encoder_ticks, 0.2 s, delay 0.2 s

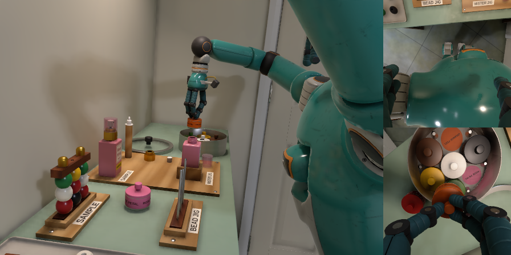R joints 118 93 -76 108 107 -94 -26, 471 -330 980, 1 1 -100, 38 93 1, 4, tips 0 -11 145, 12 11 147, -12 9 146. L joints 158 62 -53 121 -26 103 23, 175 96 1183, -1 1 -100, 0 -100 -1, 126, tips 0 75 145, 12 -74 147, -12 -74 147. Torso joints 386. Base. Camera 263 627 1154, 22 -95 -22, -97 -24 8
3386,3106,1182,3274,3271,974,1757,4,0,-11,145,12,11,147,-12,9,146,3848,2751,1441,3427,1758,3216,2308,126,0,75,145,12,-74,147,-12,-74,147,386,0,0,2048

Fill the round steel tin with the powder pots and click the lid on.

3450,3161,1165,3480,3327,996,2010,0,0,-5,143,12,6,145,-12,5,145,3850,2750,1442,3426,1758,3218,2309,126,0,75,145,12,-74,147,-12,-74,147,385,0,0,2048
